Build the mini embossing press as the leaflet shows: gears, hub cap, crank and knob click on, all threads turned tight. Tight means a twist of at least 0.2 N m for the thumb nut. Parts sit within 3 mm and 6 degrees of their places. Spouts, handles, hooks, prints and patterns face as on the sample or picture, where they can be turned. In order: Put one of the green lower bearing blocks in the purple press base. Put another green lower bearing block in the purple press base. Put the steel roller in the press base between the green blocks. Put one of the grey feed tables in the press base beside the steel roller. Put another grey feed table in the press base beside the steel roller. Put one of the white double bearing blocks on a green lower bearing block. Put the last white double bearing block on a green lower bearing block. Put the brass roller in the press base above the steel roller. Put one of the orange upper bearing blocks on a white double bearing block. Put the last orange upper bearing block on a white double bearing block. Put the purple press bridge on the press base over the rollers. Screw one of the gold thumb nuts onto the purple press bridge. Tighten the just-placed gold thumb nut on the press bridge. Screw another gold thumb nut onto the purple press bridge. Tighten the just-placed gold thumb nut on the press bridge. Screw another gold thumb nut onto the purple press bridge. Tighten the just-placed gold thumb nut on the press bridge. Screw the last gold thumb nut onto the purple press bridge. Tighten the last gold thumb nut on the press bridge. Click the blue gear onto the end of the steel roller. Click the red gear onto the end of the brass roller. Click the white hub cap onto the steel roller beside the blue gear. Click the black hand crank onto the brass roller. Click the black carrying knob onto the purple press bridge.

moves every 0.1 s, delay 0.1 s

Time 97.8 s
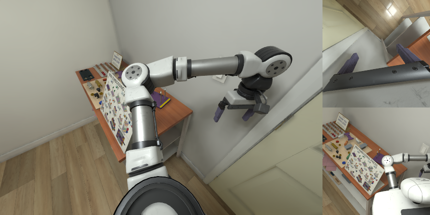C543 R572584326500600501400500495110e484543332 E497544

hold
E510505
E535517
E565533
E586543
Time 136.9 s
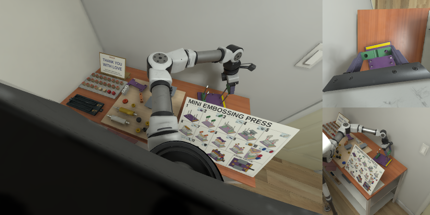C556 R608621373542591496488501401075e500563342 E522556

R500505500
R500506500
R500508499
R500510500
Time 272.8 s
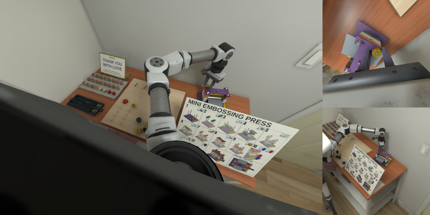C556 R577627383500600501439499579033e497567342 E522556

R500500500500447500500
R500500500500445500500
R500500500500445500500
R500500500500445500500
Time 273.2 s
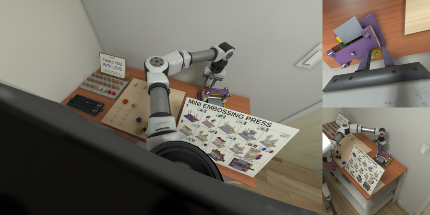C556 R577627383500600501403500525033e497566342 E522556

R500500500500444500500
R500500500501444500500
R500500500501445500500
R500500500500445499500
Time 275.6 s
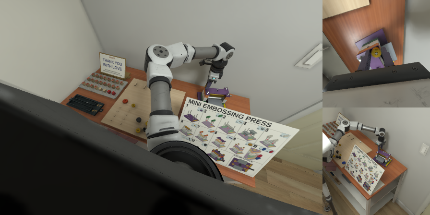C556 R577627383500600501526499597033e499555340 E522556

hold
R500501500500500500467
hold
R500500500
hold
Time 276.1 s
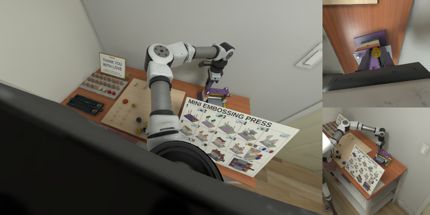C556 R577627384500600501514499599033e499555340 E522556

hold
hold
R500500500500504500500
R500500500500522500500
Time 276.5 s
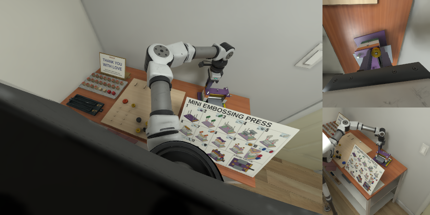C556 R577627384500600501515499599026e499555340 E522556

R500500500500542500500
R500500500500553500500
R500500500500555500500
R500500500500555500500
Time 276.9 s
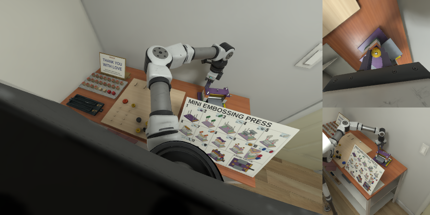C556 R577627383500600501567499574026e499557341 E522556

R500500500500555500500
R501500500500555500500
R501500500500556501500
R501500500500556501500
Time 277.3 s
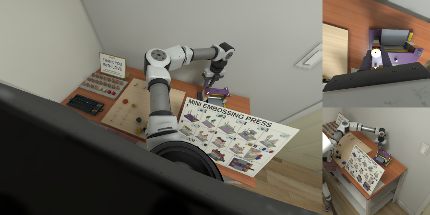C556 R577627383501600501600499506026e498559341 E522556

R501500500500555501500
R501500500500555500500
R501500500500555500500
R501500500500556501500
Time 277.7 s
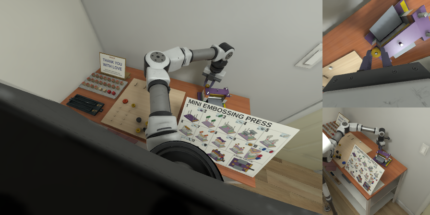C556 R577627383501600501575500433026e498561341 E522556

R501500500500556501500
R502500500500555500500
R502500500500555500500
R502500499500556500500
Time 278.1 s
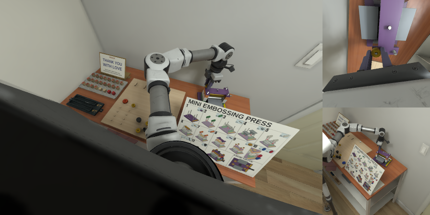C556 R577627384500600501506501400026e498563341 E522556

R502500499500556500500
R502500499500555500500
R501500499500555500500
R501500499500556500500
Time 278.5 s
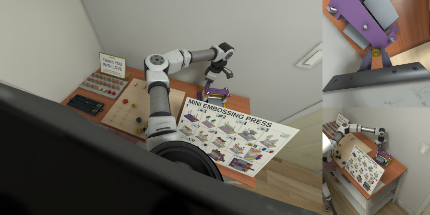C556 R577627384500600501434501425026e497564341 E522556

R501500499500556501500
R501500499500556501500
R501500499500555501500
R501500499499555501500
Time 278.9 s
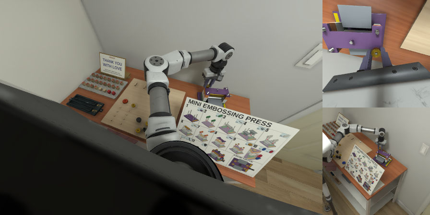C556 R577627384501600501400501495026e497565341 E522556

R501500499500555501500
R501500499500556501500
R501500499500552501500
R501500499500534501500
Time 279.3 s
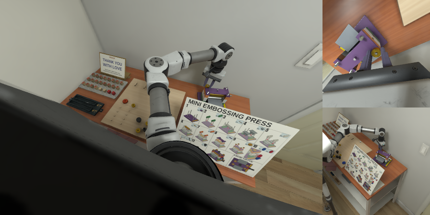C556 R577628384501600501425500566026e497566341 E522556

hold
hold
R500500499500500500500
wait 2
R501500499500500500510
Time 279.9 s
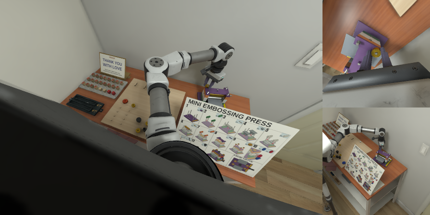C556 R577628384500600501441499580026e497567341 E522556

R501500499500500500507
hold
hold
R500500500500496500500
R499500500500478500500
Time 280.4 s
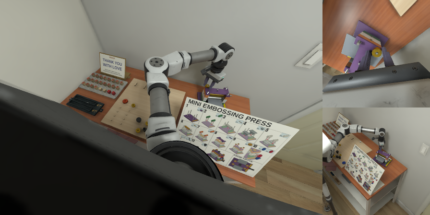C556 R577628383500600501441499581033e497567342 E522556

R499500500500458500500
R500500500500447500500e500501500
R500500500500445500500
R500500500500445500500
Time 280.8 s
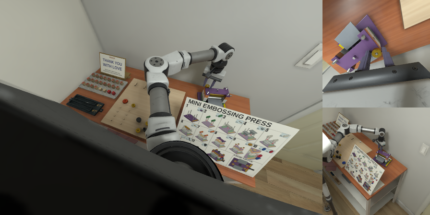C556 R577628383500600501410500543033e497566342 E522556

R500500500500444500500
R500500500500444500500
R500500500500445500500
R500500500500445500500
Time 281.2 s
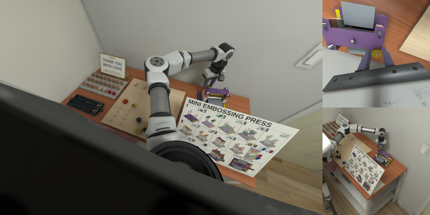C556 R577628383500600501406500466033e498566342 E522556

R500500500501445500500
R500500500501445500500
R500500500500445499500
R500500500500444499500
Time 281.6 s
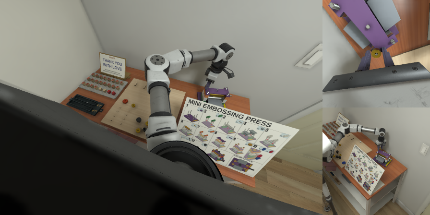C556 R577628383500600501457501410033e498564341 E522556

R500500500500444500500
R500500500500445500500
R500500501500445500500
R500500500500445500500
